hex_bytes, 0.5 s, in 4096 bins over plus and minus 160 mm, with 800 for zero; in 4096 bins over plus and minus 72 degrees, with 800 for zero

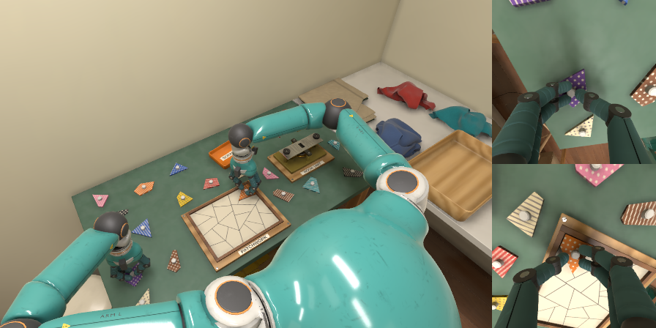R -8 843 675, 5 100 -2, 89 -5 -46, 14, tips 0 -16 145, 12 15 146, -12 14 146. L -326 860 385, -5 100 -1, 97 5 24, 4, tips 0 10 143, 12 -11 146, -12 -12 146. Base. Camera 882, -1 73 68, 100 1 0

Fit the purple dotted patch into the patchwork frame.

9A38846737FC7F4944E1B8008008008008008008008008008A3B6463A7FF7F56DDFF58007F37FB80080080080080D7FE800800800
